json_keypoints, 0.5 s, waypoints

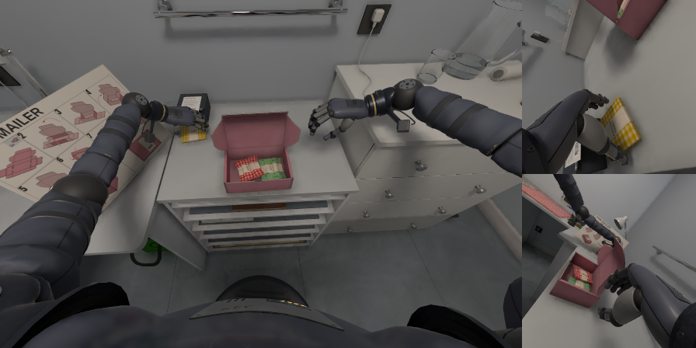R 569 -149 943, 1 44 -90, 3 90 44, 35, tips 15 22 124, 21 72 126, 4 72 125, -13 72 121, -28 75 109. L 696 320 812, 40 6 -92, -24 97 -4, 96, tips 15 12 123, 21 -104 125, 4 -106 125, -12 -107 122, -28 -105 102. Base. Camera 122 5 1354, 57 3 -82, 6 -100 0
{"right": {"points": [567.8, -201.7, 1050.8, 568.2, -174.3, 930.8, 569.9, -124.7, 954.8], "thumb": [14.8, 21.7, 124.0], "index": [20.6, 71.8, 125.5], "middle": [4.3, 71.8, 125.1], "ring": [-12.9, 72.4, 121.2], "little": [-27.5, 74.7, 108.9]}, "left": {"points": [648.8, 313.1, 922.4, 682.5, 376.2, 809.9, 710.4, 263.7, 815.0], "thumb": [15.2, 12.4, 123.0], "index": [20.9, -104.4, 124.7], "middle": [3.8, -106.3, 124.9], "ring": [-12.4, -107.1, 121.6], "little": [-28.3, -104.6, 101.8]}, "base": [0.0, 0.0, 0.000]}

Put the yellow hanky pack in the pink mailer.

{"right": {"points": [567.8, -201.9, 1050.6, 568.2, -174.4, 930.6, 569.9, -124.8, 954.6], "thumb": [14.8, 21.0, 124.3], "middle": [4.2, 72.4, 125.1], "ring": [-12.9, 72.6, 121.3], "little": [-27.2, 75.3, 109.5]}, "left": {"points": [649.4, 312.8, 904.3, 682.9, 375.9, 791.8, 711.0, 263.5, 797.0], "thumb": [15.3, 12.9, 122.8], "index": [20.9, -105.9, 124.5], "middle": [4.0, -106.8, 124.9], "ring": [-12.3, -107.3, 122.0], "little": [-27.8, -104.6, 102.0]}, "base": [0.1, 0.0, 0.000]}
